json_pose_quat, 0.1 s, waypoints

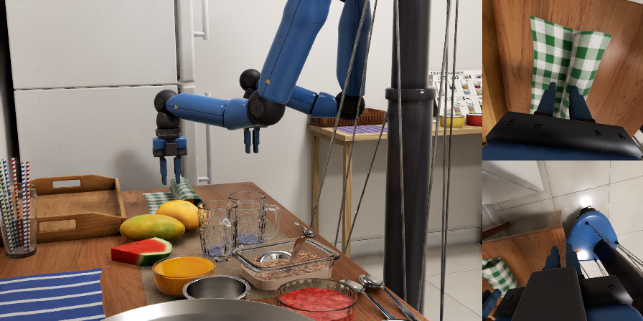R 386 -159 872, 0 1 -100, -83 -56 -1, 16. L 533 130 824, -1 0 -100, -83 -56 0, 28. Base. Camera -227 1547 1176, 35 -92 -18, -94 -35 -2
{"right": {"position": [0.386, -0.159, 0.872], "rotation": [0.005, -0.882, 0.471, 0.000], "gripper": 0.016}, "left": {"position": [0.533, 0.130, 0.824], "rotation": [0.001, 0.883, -0.469, -0.003], "gripper": 0.028}, "base": [0.000, 0.000, 0.000]}

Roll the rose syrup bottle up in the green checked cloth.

{"right": {"position": [0.387, -0.159, 0.871], "rotation": [0.001, -0.883, 0.470, 0.001]}, "left": {"position": [0.545, 0.138, 0.835], "rotation": [0.003, 0.883, -0.469, -0.003]}, "base": [0.000, 0.000, -0.001]}
